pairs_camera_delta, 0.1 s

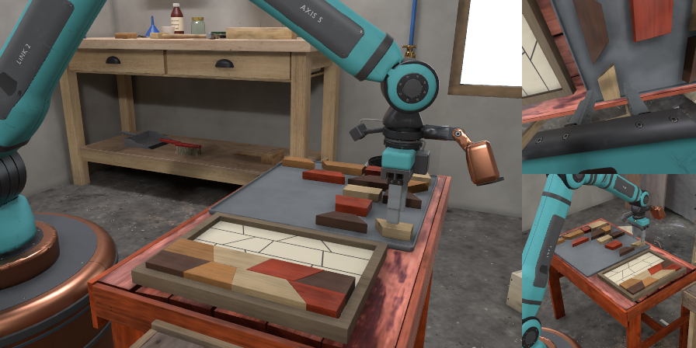R 244 66 818, 0 95 31, 44 -28 86, 51. Camera 926, -1 -95 -30

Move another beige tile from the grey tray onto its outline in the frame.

position x=+0 y=+14 z=+5
